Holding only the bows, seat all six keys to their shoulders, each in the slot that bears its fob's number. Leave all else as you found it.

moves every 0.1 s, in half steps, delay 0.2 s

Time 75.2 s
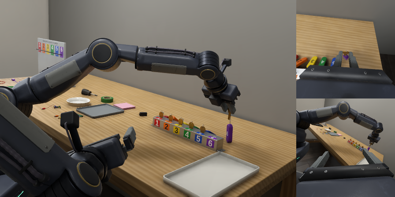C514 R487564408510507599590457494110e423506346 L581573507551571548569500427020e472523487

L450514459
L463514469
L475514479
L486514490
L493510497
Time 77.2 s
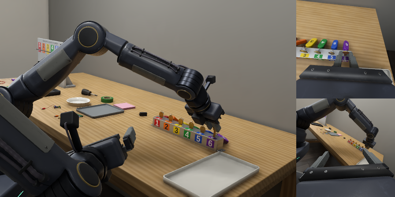C514 R487564408510507599590457494110e423506346 L568584495551571548569500427020e466516483

L498510500
L498510500
L498510500
L498508500
L498510500
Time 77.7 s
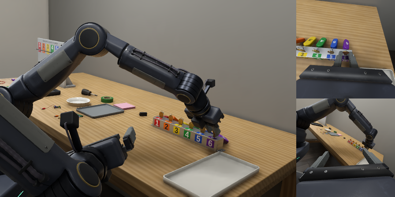C514 R487564407510507599590457494110e423506346 L568587495551571548569500427020e466516483

L498510500
L498508500
L498508500
L498512500
L498500500500500500500
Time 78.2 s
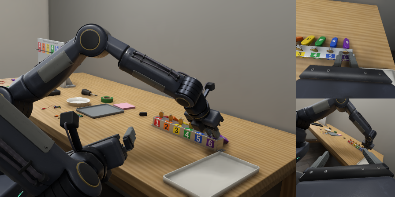C514 R487564407510507599590457494110e423506346 L568590495551571548569500427020e467517482

hold
hold
hold
hold
hold
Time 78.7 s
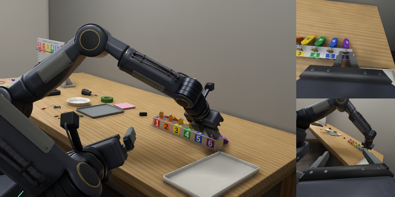C514 R487564407510507599590457494110e423506346 L568590495551571548569500427020e467517482

L498500500498500500510
hold
hold
hold
hold
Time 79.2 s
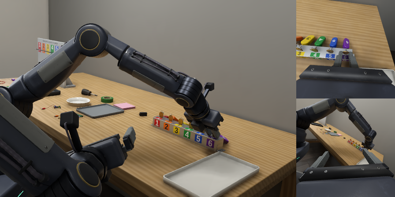C514 R487564407510507599590457494110e423506346 L568590495551571548569499427020e467517482

hold
hold
hold
hold
hold
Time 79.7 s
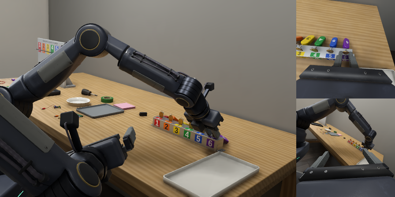C514 R487564407510507599590457494110e423506346 L568590495551571548569499427027e467517482

hold
hold
L496490499
L493482497
L489472493
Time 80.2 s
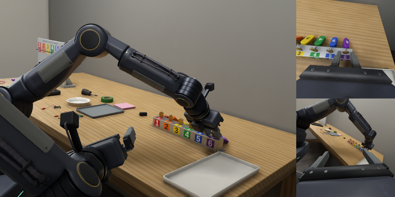C514 R487564407510507599590457494110e423506346 L568590495551571548569499427030e467517482

L482464490500500500540
L470456490500500500540
L460450490500500500540
L449450493500500500540
L441452494500500500540
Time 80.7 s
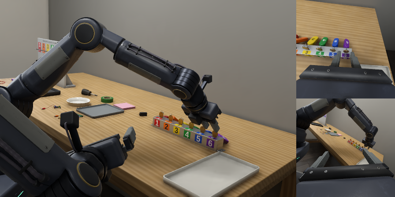C514 R487564407510507599590457494110e423506346 L563581493551571548568499427030e460509483

L437452495500500502530
L435454495
L441460496
L449464497
L463474497
